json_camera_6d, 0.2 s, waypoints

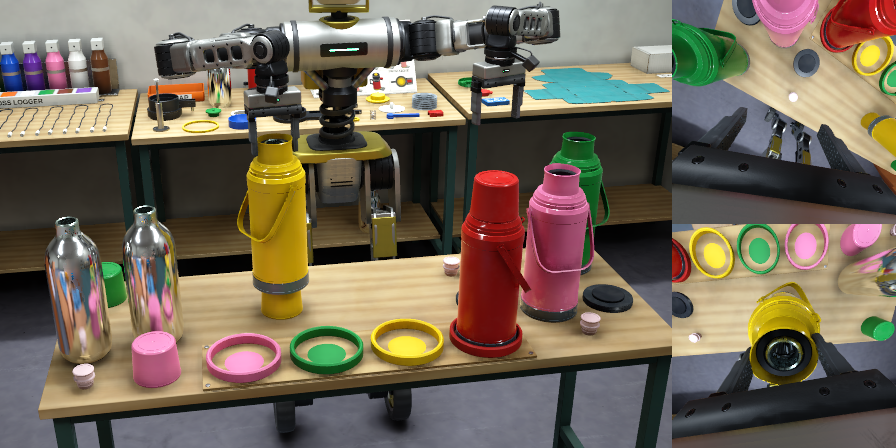R -128 -161 1775, 2 92 39, -96 13 -26, 75. L 357 -241 1890, 1 91 41, -89 19 -41, 97. Base. Camera 973, -1 -91 -41
{"right": {"position": [-0.128, -0.161, 1.775], "rotation": [0.292, 0.365, -0.884, -0.956, 0.126, -0.264], "gripper": 0.075}, "left": {"position": [0.357, -0.241, 1.890], "rotation": [0.455, 0.357, -0.816, -0.890, 0.195, -0.412], "gripper": 0.097}, "base": [0.000, 0.000, 0.000]}

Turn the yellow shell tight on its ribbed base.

{"right": {"position": [-0.128, -0.141, 1.786], "rotation": [-0.131, 0.408, -0.904, -0.991, -0.042, 0.125], "gripper": 0.065}, "left": {"position": [0.356, -0.240, 1.888], "rotation": [0.455, 0.359, -0.815, -0.890, 0.196, -0.411], "gripper": 0.097}, "base": [0.000, 0.000, 0.000]}
